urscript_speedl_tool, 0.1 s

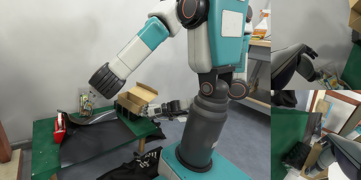R 81 525 810, -65 34 68, -72 0 -69, 58, tips 15 -6 122, 16 101 120, 7 33 70, -8 28 65, -16 31 56. L -249 447 895, -40 82 41, -3 43 -90, 51, tips 15 -15 122, 24 -81 123, 6 -81 123, -9 -31 79, -18 -32 70. Camera 622, 3 42 91, 100 -6 0

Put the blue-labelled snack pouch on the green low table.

speedl(in_tool([0.000, 0.000, 0.000, 0.00, 0.00, 0.00]), a=5) # right
rq_move(137) # right
set_thumb([0.000, 0.000, 0.000]) # right
set_index([0.000, 0.000, 0.000]) # right
set_middle([0.000, 0.000, 0.000]) # right
set_ring([0.000, 0.000, 0.000]) # right
set_little([0.000, 0.000, 0.000]) # right
speedl(in_tool([0.002, 0.011, 0.087, 0.00, 0.00, 0.00]), a=5) # left
rq_move(122) # left
set_thumb([0.000, -0.022, 0.000]) # left
set_index([0.000, 0.025, 0.000]) # left
set_middle([-0.005, 0.032, 0.000]) # left
set_ring([0.000, 0.000, 0.000]) # left
set_little([0.000, 0.000, 0.000]) # left
